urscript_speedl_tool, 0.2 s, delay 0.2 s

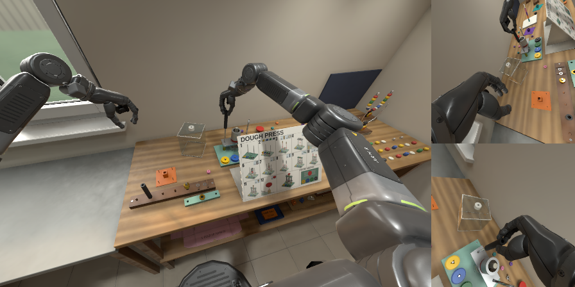R 55 362 620, -2 100 -2, -70 0 71, 9, tips 16 34 125, 25 58 126, 6 57 125, -10 43 56, -22 41 51. L -322 302 441, 0 100 0, -64 0 -77, 27, tips 15 -26 125, 24 -68 125, 6 -68 125, -10 -40 66, -21 -39 59. Base. Head -15 42. Camera 635, 0 68 74, 100 0 0

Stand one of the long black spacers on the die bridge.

speedl(in_tool([-0.004, 0.002, 0.140, 0.00, 0.00, 0.00]), a=5) # right
rq_move(255) # right
set_thumb([0.000, 0.000, 0.000]) # right
set_index([0.000, 0.000, 0.000]) # right
set_middle([0.000, 0.000, 0.000]) # right
set_ring([0.000, 0.000, 0.000]) # right
set_little([0.000, 0.000, 0.000]) # right
speedl(in_tool([0.000, 0.000, 0.000, 0.00, 0.00, 0.00]), a=5) # left
rq_move(183) # left
set_thumb([0.000, 0.000, 0.000]) # left
set_index([0.000, 0.000, 0.000]) # left
set_middle([0.000, 0.000, 0.000]) # left
set_ring([0.000, 0.000, 0.000]) # left
set_little([0.000, 0.000, 0.000]) # left
set_base([0.000, 0.000, 0.00])
set_head([0.00, 0.00])
